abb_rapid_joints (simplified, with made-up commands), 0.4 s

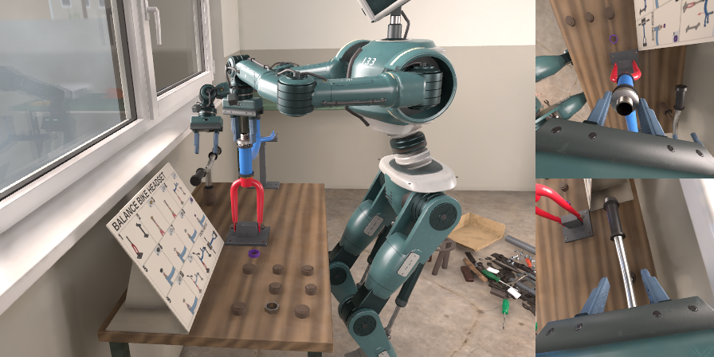R joints 77 49 -86 61 -68 71 -71, 578 -314 209, 10 45 -89, 97 -23 -1, 56. L joints 89 8 -82 81 90 -97 -52, 459 -32 320, -2 -2 -100, 81 -58 -1, 45. Torso joints 395. Base. Camera 562 1264 662, -12 -93 -34, -99 14 -2
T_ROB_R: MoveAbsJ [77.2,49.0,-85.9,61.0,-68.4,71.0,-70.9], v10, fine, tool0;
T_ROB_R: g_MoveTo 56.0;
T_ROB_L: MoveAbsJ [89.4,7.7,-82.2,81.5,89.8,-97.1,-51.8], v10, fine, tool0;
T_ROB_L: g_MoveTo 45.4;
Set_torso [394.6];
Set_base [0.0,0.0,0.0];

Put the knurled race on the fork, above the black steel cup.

T_ROB_R: MoveAbsJ [77.2,49.0,-86.0,61.2,-68.4,70.9,-70.7], v10, fine, tool0;
T_ROB_L: MoveAbsJ [89.4,7.9,-82.2,81.7,89.8,-97.0,-104.5], v10, fine, tool0;
T_ROB_L: g_MoveTo 35.5;
Set_base [-0.1,0.1,0.0];
